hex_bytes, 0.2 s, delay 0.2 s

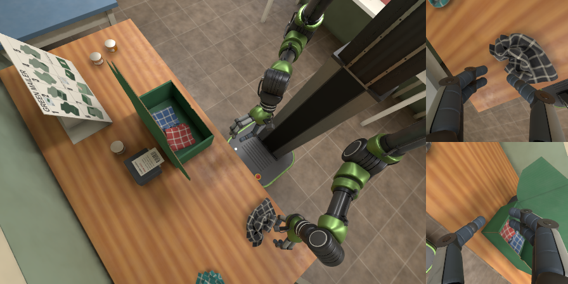R 184 702 268, -61 59 -52, -73 -67 10, 40, tips 0 -29 145, 12 28 146, -12 28 146. L 350 807 -91, -16 95 -27, 3 28 96, 33, tips 0 26 146, 12 -25 147, -12 -25 147. Base. Camera 934, 11 94 32, 99 -12 0

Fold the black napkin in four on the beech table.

8277798008318209B0AEF8008008008008008008008008007EE81485078677D693BC4800800800800800800800800800800800800
